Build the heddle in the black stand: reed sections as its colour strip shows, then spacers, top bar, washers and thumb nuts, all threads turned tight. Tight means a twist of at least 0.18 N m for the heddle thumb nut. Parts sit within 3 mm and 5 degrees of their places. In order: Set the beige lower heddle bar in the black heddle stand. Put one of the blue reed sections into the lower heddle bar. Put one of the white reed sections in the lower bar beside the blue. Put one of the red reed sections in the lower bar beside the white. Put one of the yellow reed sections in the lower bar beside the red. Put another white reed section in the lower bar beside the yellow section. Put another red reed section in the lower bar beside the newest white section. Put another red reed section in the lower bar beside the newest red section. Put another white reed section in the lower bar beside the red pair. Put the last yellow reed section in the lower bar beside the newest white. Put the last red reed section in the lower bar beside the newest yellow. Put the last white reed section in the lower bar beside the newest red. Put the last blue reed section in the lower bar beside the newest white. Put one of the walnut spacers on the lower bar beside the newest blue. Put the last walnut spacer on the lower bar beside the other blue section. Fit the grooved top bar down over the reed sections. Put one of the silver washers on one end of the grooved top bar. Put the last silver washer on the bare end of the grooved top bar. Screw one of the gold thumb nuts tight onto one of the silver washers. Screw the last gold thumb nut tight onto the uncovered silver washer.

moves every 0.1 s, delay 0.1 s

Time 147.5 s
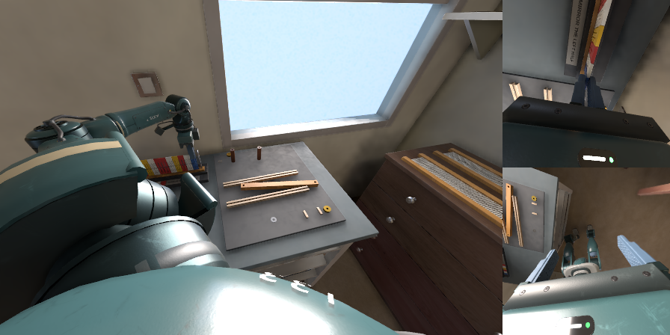C542 R590524264500600500568500427110e594483190 L439611388500600500479500598016e404551322 E547542

hold
hold
hold
hold
L500494500
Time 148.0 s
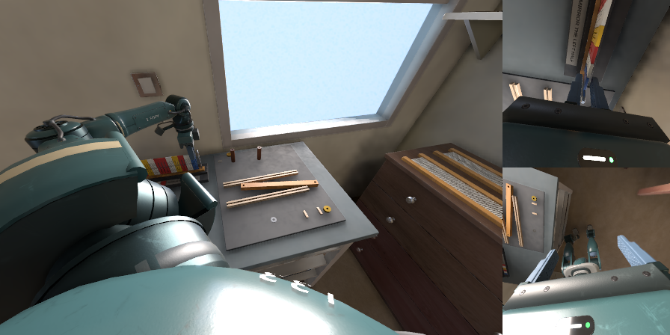C542 R590524264500600500568500427110e594483190 L439611388500600500479500598016e404551322 E547542

L501486500
L504477502
L509472504
L521476508500500498500
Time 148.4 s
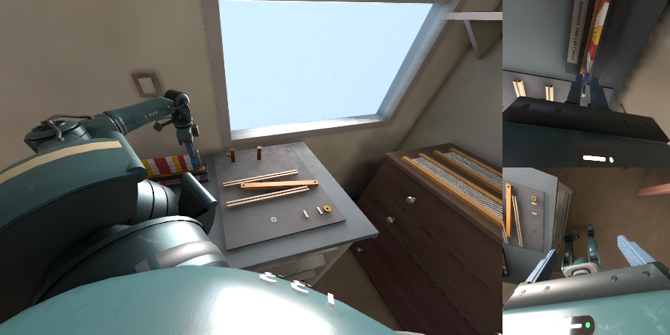C542 R590524264500600500568500427110e594483190 L441604389500600500479500598016e405550323 E547542

L533486512500500497520
L543495517501500497500
L548501519501500497500
L549504519501500497500
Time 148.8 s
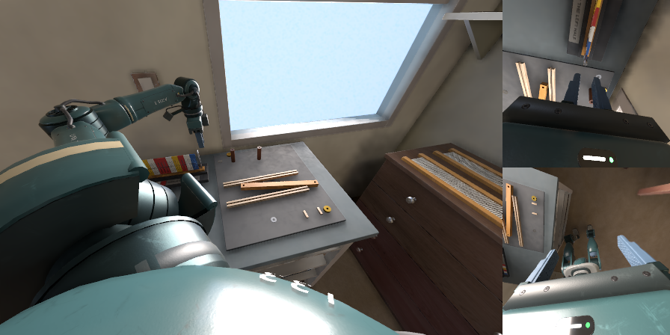C542 R590524264500600500568500427110e594483190 L456599394504600501479500598031e414543332 E547542

L549505519501500497500
L550506519501500496500
L549506519501500496500
L550506519502500496500
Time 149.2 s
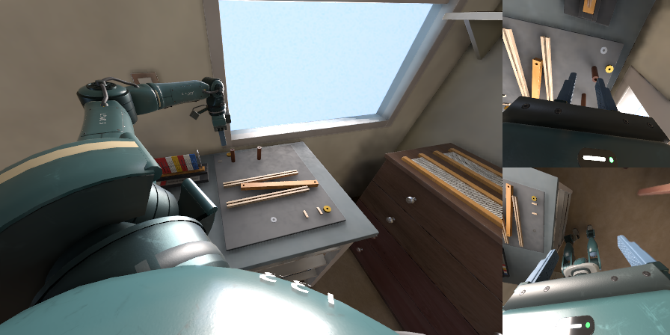C542 R590524264500600500568500427110e594483190 L477601402509600501479501598036e430536343 E547542

L550506519502500496500e544492518
L550505519501500496500
L548505519501500497500
L543510516501501497500
